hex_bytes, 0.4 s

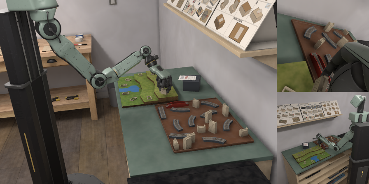R 112 784 1726, 1 100 -2, 76 -2 -65, 20, tips 20 29 148, 20 82 150, 8 54 76, -14 51 68. Base. Camera 876, -3 42 91, 100 6 0

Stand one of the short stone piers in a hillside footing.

A2D5E982D7F38037C0F56800800800800800800800800800800800800800800800
